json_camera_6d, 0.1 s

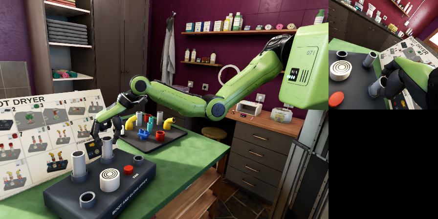R -195 108 609, -9 96 28, -95 0 -31, 26, tips 14 26 124, 24 67 125, 5 67 125, -10 43 56. Base. Camera 431, 7 -95 -30
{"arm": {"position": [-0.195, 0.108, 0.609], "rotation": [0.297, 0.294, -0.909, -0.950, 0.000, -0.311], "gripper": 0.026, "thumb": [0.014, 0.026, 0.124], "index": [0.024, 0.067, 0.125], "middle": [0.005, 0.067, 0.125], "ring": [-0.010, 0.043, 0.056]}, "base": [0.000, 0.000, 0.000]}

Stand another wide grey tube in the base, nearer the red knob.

{"arm": {"position": [-0.194, 0.117, 0.612], "rotation": [0.299, 0.290, -0.909, -0.951, 0.013, -0.309], "gripper": 0.011, "thumb": [0.018, 0.058, 0.112], "index": [0.022, 0.050, 0.119], "middle": [0.005, 0.051, 0.118], "ring": [-0.010, 0.043, 0.056]}, "base": [0.000, 0.000, 0.000]}
